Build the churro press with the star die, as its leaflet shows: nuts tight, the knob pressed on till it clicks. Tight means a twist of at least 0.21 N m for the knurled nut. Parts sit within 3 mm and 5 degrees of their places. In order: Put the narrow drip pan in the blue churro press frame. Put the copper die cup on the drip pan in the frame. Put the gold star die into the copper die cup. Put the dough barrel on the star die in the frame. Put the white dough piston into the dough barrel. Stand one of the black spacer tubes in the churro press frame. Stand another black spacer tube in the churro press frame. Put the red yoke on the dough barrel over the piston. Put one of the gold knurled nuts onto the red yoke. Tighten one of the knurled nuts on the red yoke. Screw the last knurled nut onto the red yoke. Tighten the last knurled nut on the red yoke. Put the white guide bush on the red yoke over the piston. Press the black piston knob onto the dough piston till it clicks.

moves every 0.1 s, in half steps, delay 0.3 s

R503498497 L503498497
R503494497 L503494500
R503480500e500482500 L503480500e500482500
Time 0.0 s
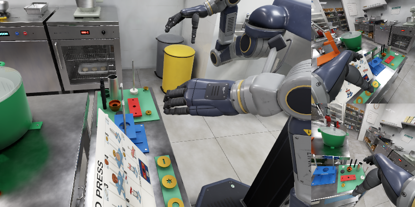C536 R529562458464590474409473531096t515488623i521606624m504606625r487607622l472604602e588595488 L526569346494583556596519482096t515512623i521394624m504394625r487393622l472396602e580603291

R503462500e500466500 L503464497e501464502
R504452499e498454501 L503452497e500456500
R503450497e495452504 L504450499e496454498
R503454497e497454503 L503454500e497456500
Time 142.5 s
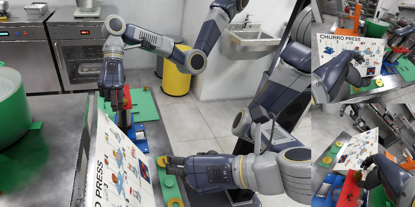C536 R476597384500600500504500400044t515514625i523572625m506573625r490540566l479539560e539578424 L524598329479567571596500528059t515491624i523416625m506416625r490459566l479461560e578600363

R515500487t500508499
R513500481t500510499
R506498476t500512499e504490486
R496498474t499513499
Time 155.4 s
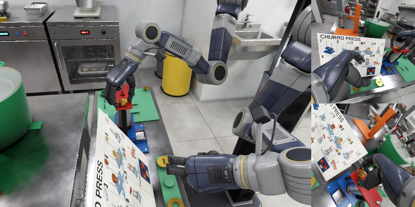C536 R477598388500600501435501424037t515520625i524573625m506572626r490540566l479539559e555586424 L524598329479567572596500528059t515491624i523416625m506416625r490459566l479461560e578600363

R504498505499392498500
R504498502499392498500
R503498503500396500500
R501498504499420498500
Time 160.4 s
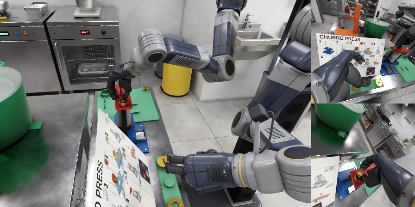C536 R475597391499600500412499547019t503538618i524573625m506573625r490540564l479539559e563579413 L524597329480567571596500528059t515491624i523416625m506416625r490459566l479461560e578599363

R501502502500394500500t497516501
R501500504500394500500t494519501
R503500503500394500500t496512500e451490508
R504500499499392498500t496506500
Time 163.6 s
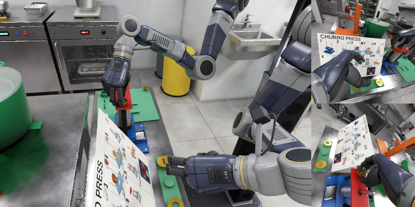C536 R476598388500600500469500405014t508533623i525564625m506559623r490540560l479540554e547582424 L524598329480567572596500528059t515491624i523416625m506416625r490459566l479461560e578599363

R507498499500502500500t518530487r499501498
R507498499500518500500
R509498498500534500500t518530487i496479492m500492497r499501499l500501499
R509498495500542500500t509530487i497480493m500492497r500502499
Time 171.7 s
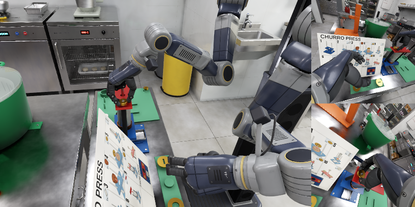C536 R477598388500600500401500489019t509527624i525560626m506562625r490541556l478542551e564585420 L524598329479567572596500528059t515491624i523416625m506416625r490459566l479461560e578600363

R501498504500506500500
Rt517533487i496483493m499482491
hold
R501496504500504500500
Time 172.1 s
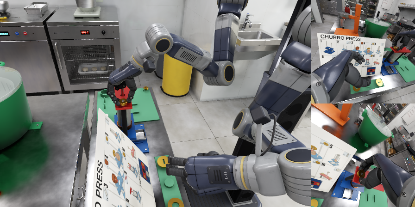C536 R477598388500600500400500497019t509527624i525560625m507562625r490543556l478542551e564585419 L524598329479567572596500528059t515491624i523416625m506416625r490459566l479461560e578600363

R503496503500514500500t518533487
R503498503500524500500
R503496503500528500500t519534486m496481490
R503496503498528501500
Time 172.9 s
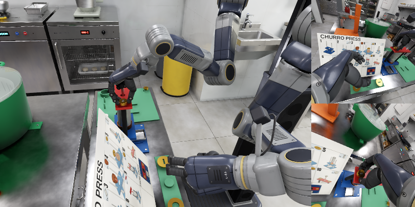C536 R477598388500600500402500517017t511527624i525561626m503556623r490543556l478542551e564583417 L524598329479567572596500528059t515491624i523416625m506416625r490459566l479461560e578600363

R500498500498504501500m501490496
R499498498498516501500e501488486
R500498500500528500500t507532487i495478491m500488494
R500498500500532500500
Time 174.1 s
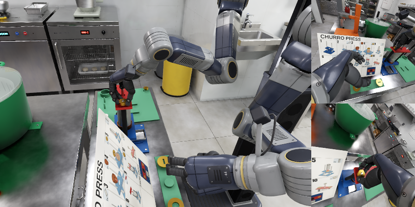C536 R477598388500600501409500542018t518527624i527560625m504560625r490543556l478542551e563579413 L524598329479567572596500528059t515491624i523416625m506416625r490459566l479461560e578600363

R500498503500532500500t508532487
R500498506500538500500
R500498506498536501500
R501498507500524500500t513532487m500483492
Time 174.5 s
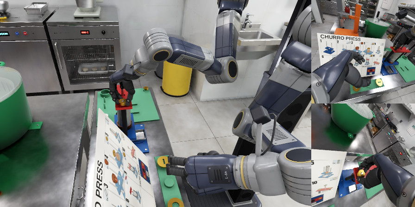C536 R477598388500600500414500552018t515527624i527560625m505561625r490543556l478542551e562577411 L524598329479567572596500528059t515491624i523416625m506416625r490459566l479461560e578600363

hold
Rt516533487
hold
Rt513525492i494484493m500486494
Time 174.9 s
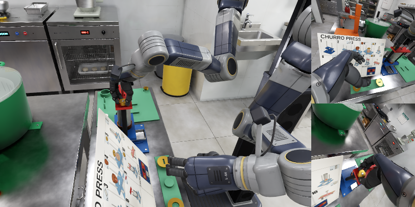C536 R477598388500600500423500564018t511527624i527559625m506562625r490543556l478542551e560575409 L524598328479567572596500528059t515491624i523416625m506416625r490459566l479461560e578600363

Rt505509498i498495498m500495498
R501498507500504500500t500499500i500501500m500501500
Rt500499500i501502500m499503501
Rt500498500i501503500m499504501
Rt500498499i500504500m500505500
Rt502494500i499512500m500508500r500498504l501499504
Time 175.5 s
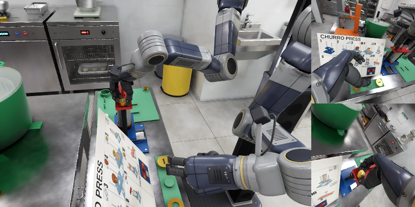C536 R477597388500600500424500565022t511524624i527560625m506562625r490543556l478542551e560574409 L524598329479567572596500528059t515491624i523416625m506416625r490459566l479461560e578600363

Rt504494500m501507500r500499504l500499503
Rt503498501i498508500r500498507l501498506
Rt502502500i497502500l500499503
Rr500500504l500500503
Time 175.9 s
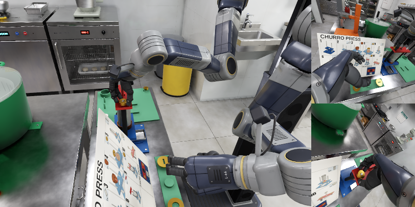C536 R477597388500600500425500566030t511521624i527565625m506568625r490542557l478541552e560574409 L524598329479567572596500528059t515491624i523416625m506416625r490459566l479461560e578600363

Rr500500502l500500502
Rr500500502l501499502
Rl501499502
Rr500500502
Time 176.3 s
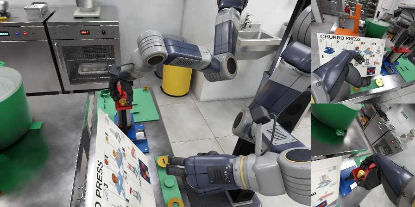C536 R477598388500600500425500566037t515520624i524573625m506573626r490541564l478540558e560574409 L524598329479567572596500528059t515491624i523416625m506416625r490459566l479461560e578600363

R503496503t500498500i500503500m500503499
R503478503
R503456503m500503500
R499436508
R497422518500498500500
R492426546500496500500e485480489
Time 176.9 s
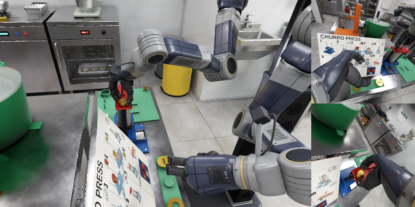C536 R477596388500600500425500566040t514519624i524575625m506575625r490541566l479539559e560574409 L524598329479567572596500528059t515491624i523416625m506416625r490459566l479461560e578600363

R487442574500494500500e487494500
R487474593499492498500e487516516
R488504603500492500500e492532528
R492524604500492500500
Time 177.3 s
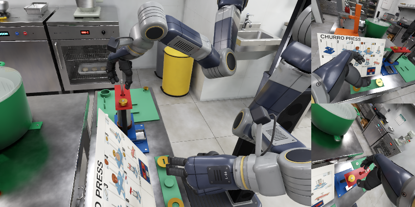C536 R476581393500600500424500565042t514518624i524575625m506576625r490541566l479539559e557569406 L524598328479567572596500528059t515491624i523416625m506416625r490459566l479461560e578600363

R495534602500492500500
R498542599500492500500
R502544598500492500500
R505546595501492502500
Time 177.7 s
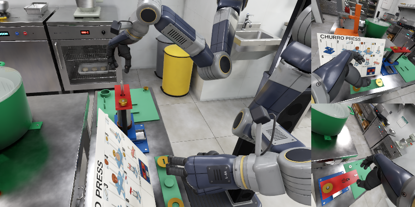C536 R473581417501600500419501559042t514518624i524575625m506576625r490541566l479539559e555578414 L524598329479567572596500528059t515491624i523416625m506416625r490459566l479461560e578600363

R507550594501492502500
R510552594500492500500e518536548
R512552595500492500500e519534547
R517552594500492500500e521534553
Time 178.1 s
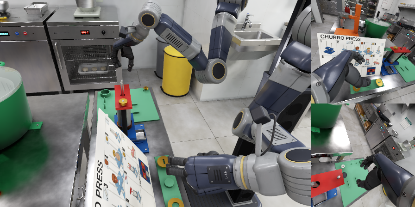C536 R473591438500600500416500554042t514518624i524575625m506576625r490541566l479539559e558588425 L524598329479567572596500528059t515491624i523416625m506416625r490459566l479461560e578600363

R520552591500492500500
R521554590500492500500
R523556588500492500500
R526556589500494500500
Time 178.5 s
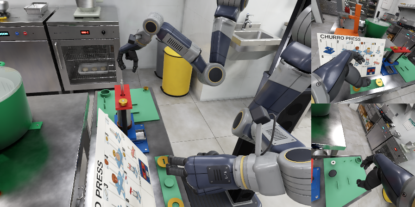C536 R475603459500600500412500548042t514518624i524575625m506576625r490541566l479539559e563595437 L524598329479567572596500528059t515491624i523416625m506416625r490459566l479461560e578600363

R529556586498494501500
R532558583498492501500
R533560582500492500500
R535564578500492500500
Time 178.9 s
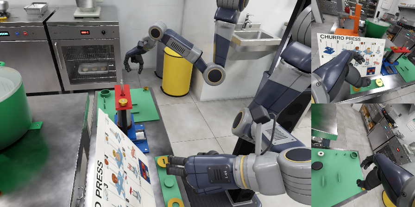C536 R480615478500600500410500543042t514518624i524576625m506576625r490541566l479539559e571600451 L524598329479567572596500528059t515491624i523416625m506416625r490459566l479461560e578600363

R534568571500494500500
R531568558
R527564540e551490559
R517552523
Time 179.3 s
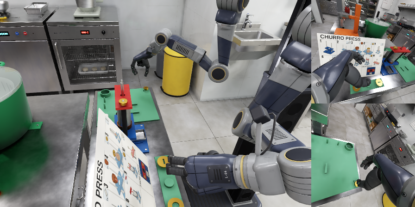C536 R487629496501600500407501537042t514518624i524576625m506576625r490541566l479539559e583602465 L524598329479567572596500528059t515491624i523416625m506416625r490459566l479461560e578600363

R508536509
R504518502
hold
hold
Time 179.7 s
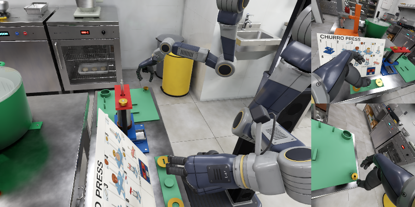C536 R492642504501600500407501537042t514518624i524576625m506576625r490541566l479539559e590600473 L524598329479567571596500528059t515491624i523416625m506416625r490459566l479461560e578600363

hold
hold
R501514502500498500500
R500532503
R501538502
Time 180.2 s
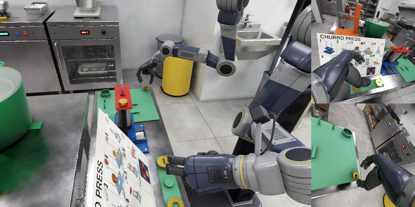C536 R492643504500600500407500537042t514518624i524576625m506576625r490541566l479539559e591600474 L524598329479567571596500528059t515491624i523416625m506416625r490459566l479461560e578600363

R502538499
R503532500
R501524502
R501512502
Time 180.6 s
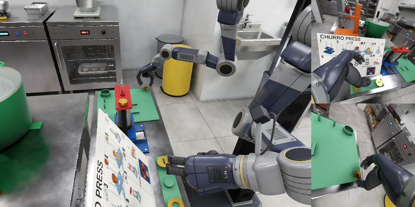C536 R492650504501600500407501536042t514518624i524576625m506576625r490541566l479539559e591600474 L524598329479567571596500528059t515491624i523416625m506416625r490459566l479461560e578600363

R502502499
R502498499501500502500
hold
hold
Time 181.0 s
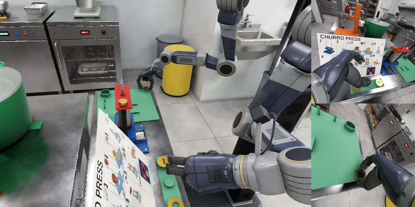C536 R492655504501600500407501536042t514518624i524576625m506576625r490541566l479539559e591600474 L524598329479567571596500528059t515491624i523416625m506416625r490459566l479461560e578600363

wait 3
R502498499
hold
R502500499
hold
hold
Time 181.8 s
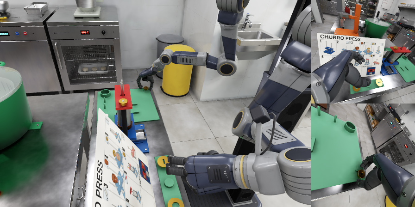C536 R492654504500600500407500536042t514518624i524576625m506576625r490541566l479539559e591600474 L524598329479567571596500528059t515491624i523416625m506416625r490459566l479461560e578600363

Rt501505500i500495500m500495500
hold
Ri500495500m500495500
Rt500503500i500495500m500494500
Rt500503500i500495500m500495500
Rt500503500i500495500m500494500
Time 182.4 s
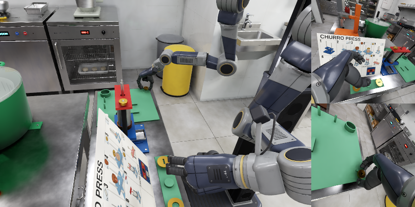C536 R492655504500600500407500536034t515522624i524571625m506572625r490541566l479539559e591600474 L524598329479567571596500528059t515491624i523416625m506416625r490459566l479461560e578600363

Rt500499500i500495500m500494500
Ri500495500m500494500
Ri500495500m500499500
Ri500494500
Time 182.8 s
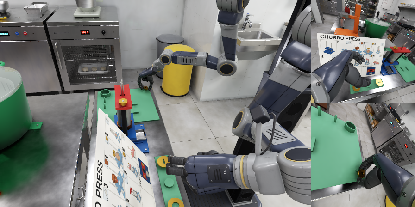C536 R492655504500600500407500536027t515524624i524566625m506566626r490541566l479539559e591600474 L524598329479567571596500528059t515491624i523416625m506416625r490459566l479461560e578600363

Rt500502500i500499500m500498499
Rt501510498i499497498m500494498r500500499l500500499
Rt501517496i498494497m500491497r500500497l500500497
Rt502517496i499493497l501500497
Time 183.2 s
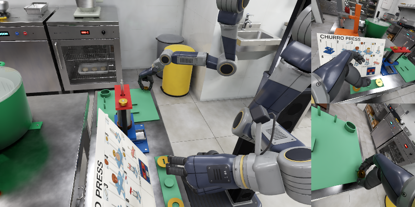C536 R492655504500600500407500536025t515522624i524561626m506563626r490541566l479539559e591600474 L524598329479567571596500528059t515491624i523416625m506416625r490459566l479461560e578600363

R501490502t501513497i499494498m499494497r500500497
R501474502m499494498r500500497l501501497
R502464499
R503466500r500500497
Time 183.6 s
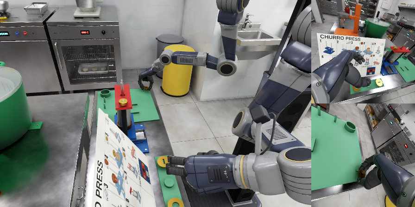C536 R492654504500600500407500536022t515524624i524561625m507561625r490541564l479539557e591600474 L524598329479567571596500528059t515491624i523416625m506416625r490459566l479461560e578600363

R503476500r499500497l500500498
R503488500
Rt501514497i499493498m500493497r500501497l500500498
Rt501516497i499492498l500501498
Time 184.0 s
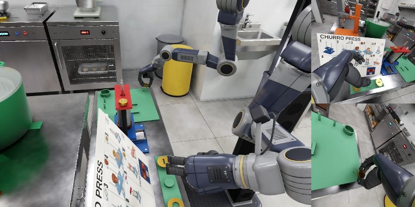C536 R492648504500600500407500536022t515524624i524561625m506561625r491541560l479540554e591600474 L524598329479567571596500528059t515491624i523416625m506416625r490459566l479461560e578600363

Rt501518495i499491497m500492496r500501498
R500488494500498500500r499501499
R498468486500494500500t501517495r499501499l500501499
R494448468498486501500e495500504
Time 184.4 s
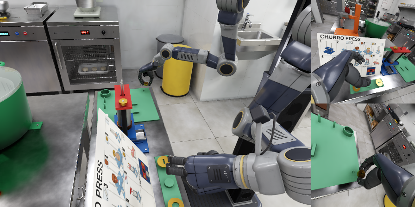C536 R492647504500600500407500536021t515524624i524561625m506561625r490541557l479540552e591600474 L524598329479567571596500528059t515491624i523416625m506416625r490459566l479461560e578600363

R490432448498474501500
R488424434500468500500
R484422426500466500500
R485426424500466500500
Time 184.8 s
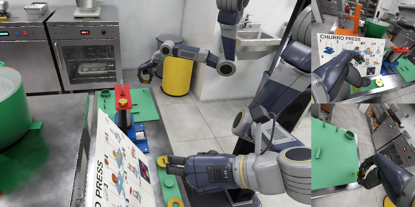C536 R491639499500600500404500528021t515525624i524561625m506560625r490542556l478541551e590600474 L524598329479567571596500528059t515491624i523416625m506416625r490459566l479461560e578600363

R485428421500466500500
R485430418500466500500
R484430419501466502500
R484432419501466502500
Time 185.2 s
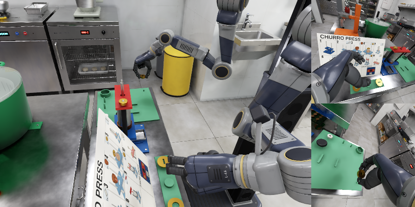C536 R487622483499600500400499503021t515525624i524561625m506560625r490542556l478542551e578602459 L524598329479567571596500528059t515491624i523416625m506416625r490459566l479461560e578600363

R484434416500466500500
R483438415500466500500e438472443
R481440413500466500500e442468447
R481444411498466501500e448468455
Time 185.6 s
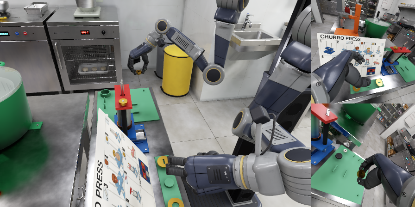C536 R483609466498600501402498480021t515525624i524561625m506560625r490542556l478542551e567599447 L524598329479567571596500528059t515491624i523416625m506416625r490459566l479461560e578600363

R481448411498466501500e455466460
R482452408500466500500
R481458403500468500500
R480474406498476501500
